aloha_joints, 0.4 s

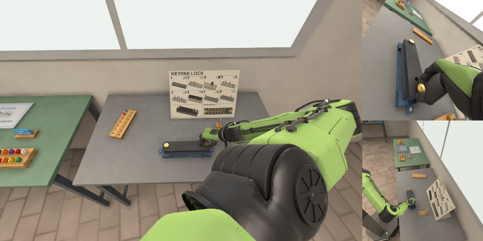R joints -52 70 101 -7 58, 288 -443 76, 5 -7 -100, 98 20 4, 21, tips 15 28 124, 24 64 125, 6 63 125, -10 40 66. Torso joints 888. Base. Head -46 52. Camera 103 -55 787, 43 -45 -78, -72 -70 0
[-0.911, 1.225, 1.767, -0.125, 1.016, 0.22, 0.015, 0.028, 0.124, 0.024, 0.064, 0.125, 0.006, 0.063, 0.125, -0.010, 0.040, 0.066, 0.888, 0.000, 0.000, 0.000, -0.799, 0.900]

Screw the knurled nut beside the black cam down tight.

[-0.872, 1.163, 1.852, -0.417, 1.328, 0.03, 0.016, 0.040, 0.121, 0.023, 0.059, 0.123, 0.006, 0.058, 0.123, -0.010, 0.040, 0.061, 0.888, 0.000, 0.000, 0.000, -0.798, 0.900]
